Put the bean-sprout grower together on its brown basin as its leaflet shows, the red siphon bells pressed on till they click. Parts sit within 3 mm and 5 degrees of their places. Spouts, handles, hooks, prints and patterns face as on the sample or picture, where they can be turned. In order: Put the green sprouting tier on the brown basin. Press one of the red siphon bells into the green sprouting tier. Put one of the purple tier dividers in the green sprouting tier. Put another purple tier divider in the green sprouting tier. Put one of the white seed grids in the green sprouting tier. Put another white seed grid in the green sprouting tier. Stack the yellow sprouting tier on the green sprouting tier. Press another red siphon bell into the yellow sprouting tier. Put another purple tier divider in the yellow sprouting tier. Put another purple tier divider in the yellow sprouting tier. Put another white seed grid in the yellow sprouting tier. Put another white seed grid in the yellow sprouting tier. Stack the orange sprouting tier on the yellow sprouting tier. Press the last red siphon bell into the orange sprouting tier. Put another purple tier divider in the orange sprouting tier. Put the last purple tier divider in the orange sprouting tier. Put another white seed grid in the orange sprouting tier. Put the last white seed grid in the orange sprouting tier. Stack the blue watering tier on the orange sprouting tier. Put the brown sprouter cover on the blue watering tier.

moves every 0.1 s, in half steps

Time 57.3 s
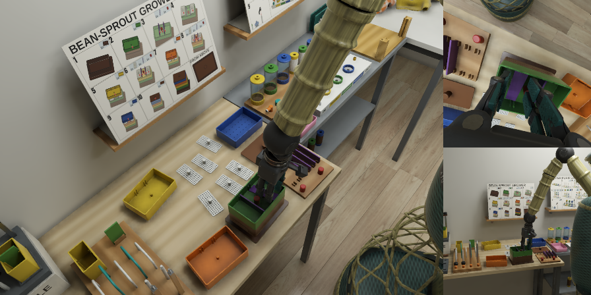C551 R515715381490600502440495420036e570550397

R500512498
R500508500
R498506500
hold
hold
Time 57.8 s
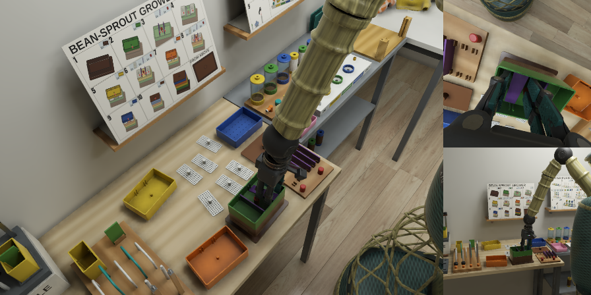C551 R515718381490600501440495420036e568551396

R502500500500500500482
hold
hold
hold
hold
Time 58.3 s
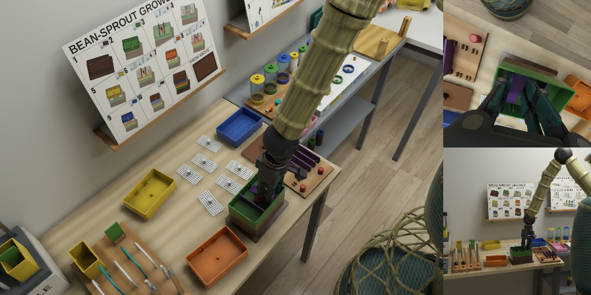C551 R515718381490600501440495420026e569551396

Re497502514
Re495502530
Re492504537
Re492504541
Re492506543
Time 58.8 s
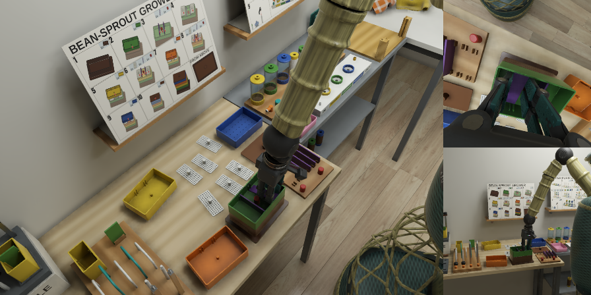C551 R515718381490600502440495420026e567552403

Re494508546
Re493510548
Re491512551
Re489514555
Re490516559
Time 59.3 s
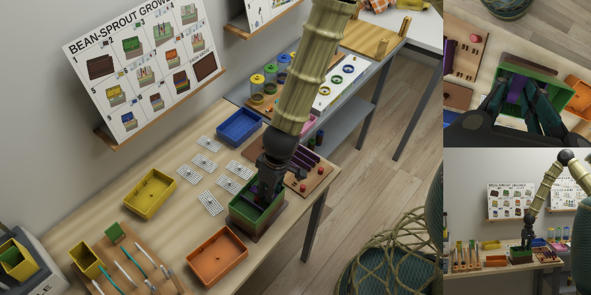C551 R515718381490600502440495420026e565555417

R500500500e490520563
Re489526569
R498498502498500498500e491530577
R498494502495500493500e494532582
R498486504491500491500
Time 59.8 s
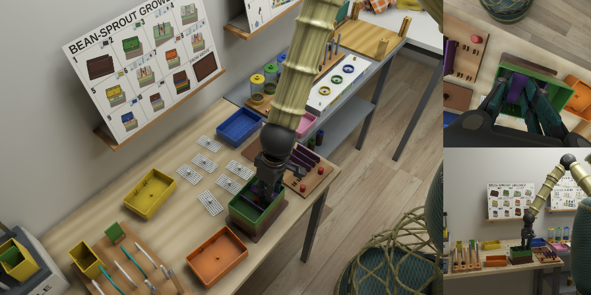C551 R515717381494600499440495420026e563562436

R498476504491500491500
R498470502495500493500
R500466498
R500470496
R502476496504500502500e513482495
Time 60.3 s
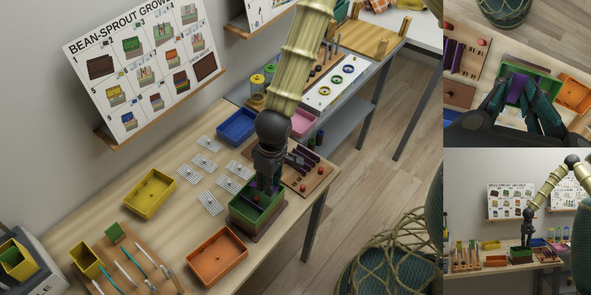C551 R514709381497600496440495421026e566563447

R502484500505496507500
R502486504507490511500
R501488508507484513500
R501490512505478513500
R500496516505474511500
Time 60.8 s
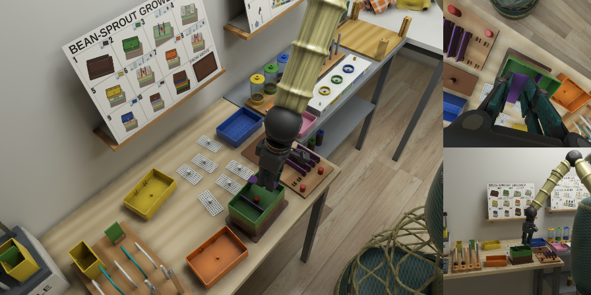C551 R515706384487599500452494413026e571556442

R498498518505472511500e514488499
R500498516505472513500e514488499
R500498516505474513500
R500498518505474513500
R500502520507472511500
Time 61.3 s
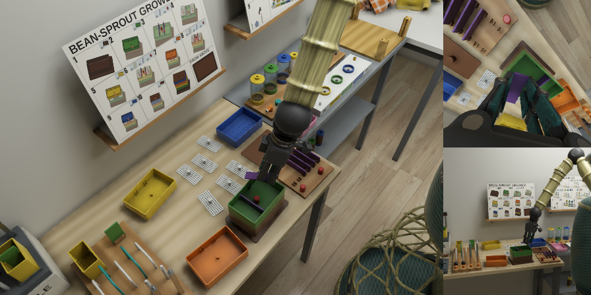C551 R514705389476597499477494403026e575552441

R500506526509474511500
R499508528509474513500e510486477
R501508530509474513500e507488485
R503510530509474511500e504496498
R501510528507476511500e502504516
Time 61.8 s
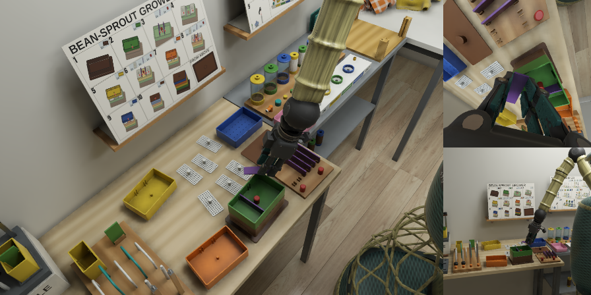C551 R515708397466594500503501400026e577549437

R500508522505482509500e501510530
R501504514506488505500
hold
hold
hold
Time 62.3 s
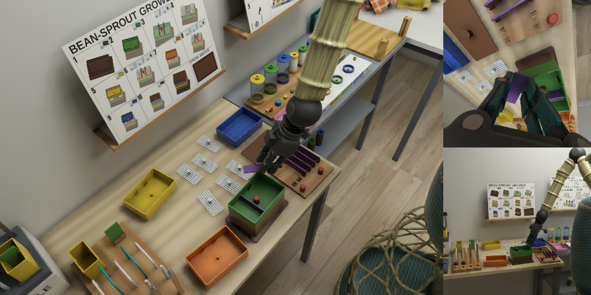C551 R515709399463593500510504401026e577550441

hold
hold
hold
hold
R500500502
hold
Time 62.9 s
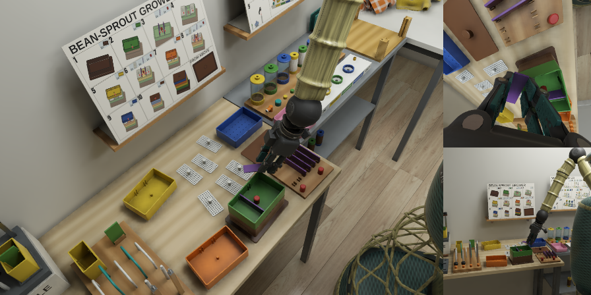C551 R515709400463593500510504401026e577550441

hold
hold
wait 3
R500506498498500502500
R500512498
R500516500
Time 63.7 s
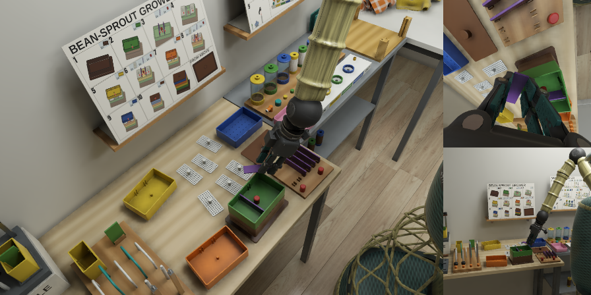C551 R515710399462593499510503401026e576552444

R500514500
R500510498
R500506498500500500510
hold
hold
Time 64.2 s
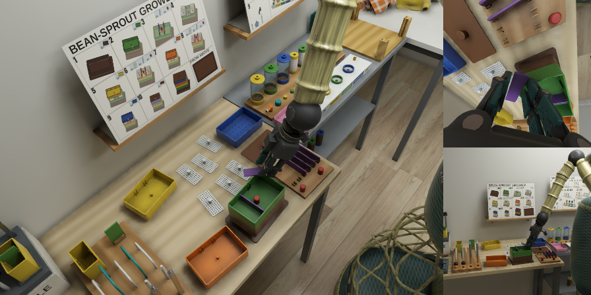C551 R515713399462593499510503401037e574555447

R502500500
hold
R500494500
R500488500
R500482502496498498500
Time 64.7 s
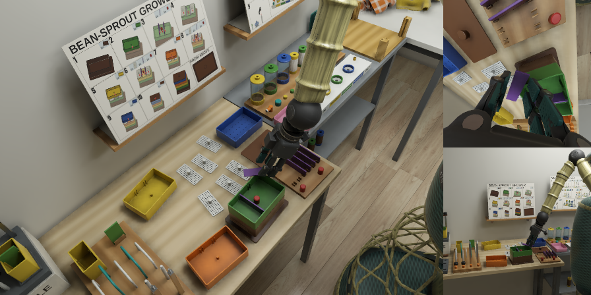C551 R515712400462593499510503401036e575554446

R499480506490498495500
R499486512483498492500e523476490
R500494516479496492500e516472463
R501498514479496492500e503466402
R499496512482496494500e495466363
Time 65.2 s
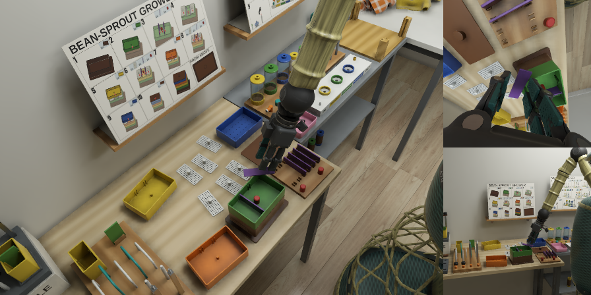C551 R515709403468593483513486402036e579546436

R497494510486496495500e493482387
R497496512484498495500e490496433
R500500518479496490500e485508472
R498500518473496489500e482516504
R495502512473496489500e478522524
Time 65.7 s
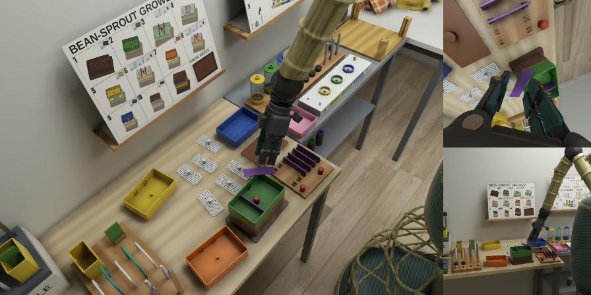C551 R514708407476590464514467407036e576546420

R493504507473494489500e475526536
R493506507471494489500e472532544
R493506505471494489500e473534548
R494506503473496489500
R492504501473496489500
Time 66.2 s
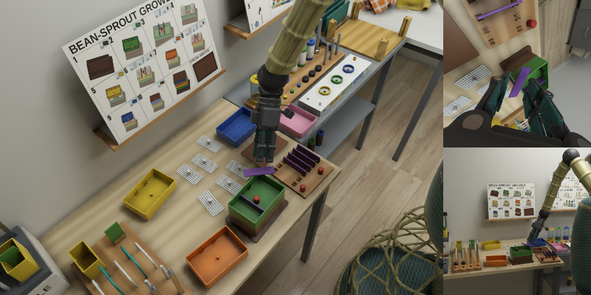C551 R512709408487579441514442420036e569554431

R492504503471494489500e475544556
R491506505471494489500e474546558
R491506505471496489500e477548556
R492504503471496489500e477550554
R494504501473494489500e477552550
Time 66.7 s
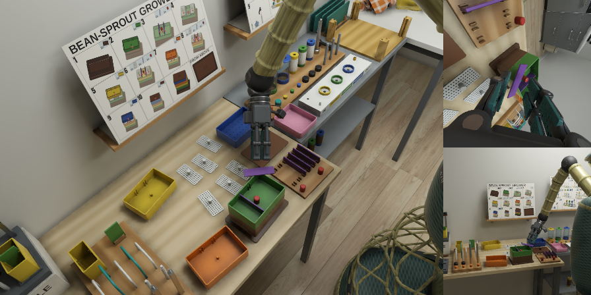C551 R510710409497561421510421439036e562566446

R494504503473494489500
R491506505471496489500
R491504505471496489500
R494504503475496490500
R496502502483496492500
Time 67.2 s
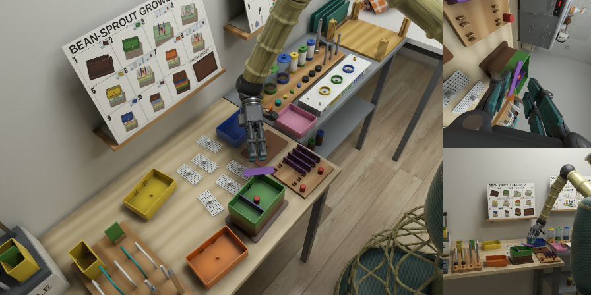C551 R508711410507539408504408461036e556581457

R498500500490498497500
hold
R500500498498500500500
hold
hold
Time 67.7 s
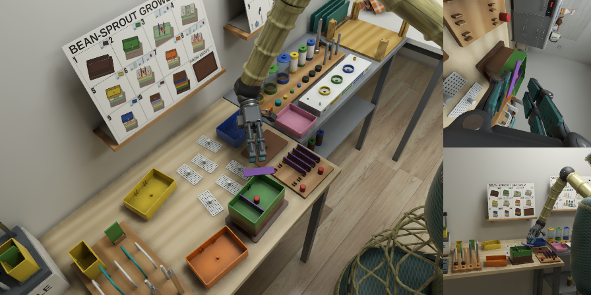C551 R507712410508534406502406466036e555584459

hold
hold
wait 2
R501504492500500500492
R502508484
R502510478e496506498
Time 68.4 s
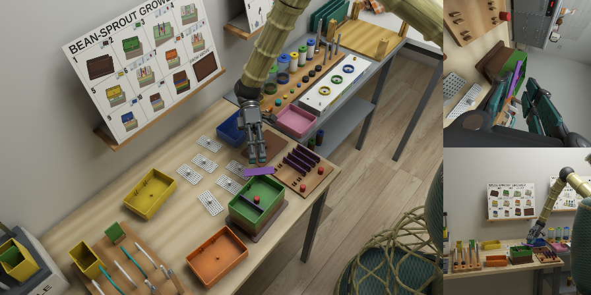C551 R507713409508534406503406466028e555585458

R502510476e496506498
R502510480e494506495
R502508484e494506495
R501506486
R501504490
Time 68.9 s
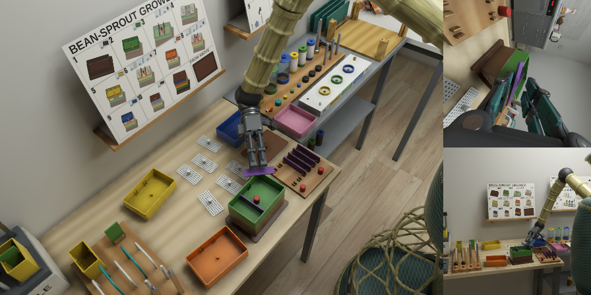C551 R508715404508534406502406466028e553586457

hold
hold
R500498500500500500472
hold
hold
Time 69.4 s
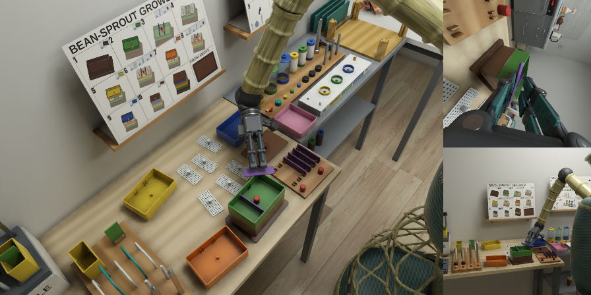C551 R508715403508534406502406466007e553586457

hold
hold
R500492498
R500482498
R500470496502506502500
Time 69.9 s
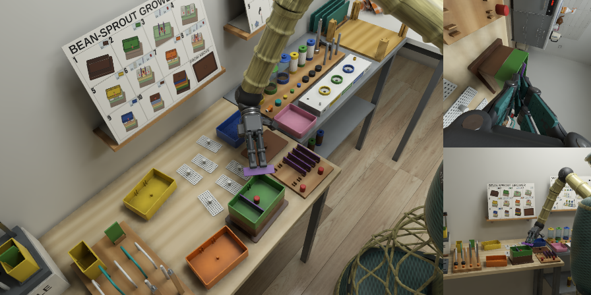C551 R508713403508534406502406466003e554585456

R501462494504514504500
R501468492508520505500e535454509
R499478490510524505500
R497484488511528507500
R497484486513530507500
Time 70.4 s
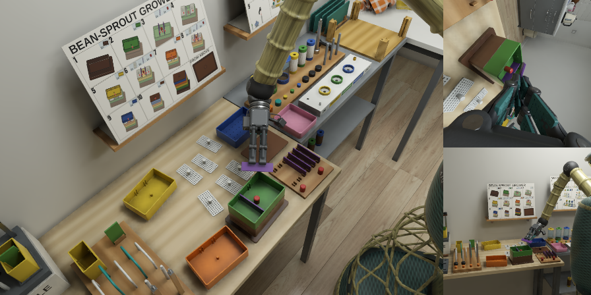C551 R507706401488541409500409459003e563573458

R499484486516530505500
R501486488518526504500
R499490488520524502500
R499490486522524500500
R499490486524522500500
